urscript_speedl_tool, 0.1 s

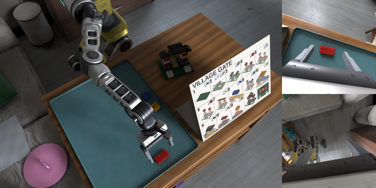R -781 848 1206, 0 100 0, -56 0 83, 110. L 42 883 257, 31 87 -39, -78 0 -63, 94. Base. Camera 1735, -4 86 51, 100 4 0

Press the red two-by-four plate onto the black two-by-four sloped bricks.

speedl(in_tool([0.000, 0.000, 0.000, 0.00, 0.00, 0.00]), a=5) # right
rq_move(0) # right
speedl(in_tool([0.000, 0.000, 0.000, 0.00, 0.00, 0.00]), a=5) # left
rq_move(38) # left
set_base([0.000, 0.000, 0.00])
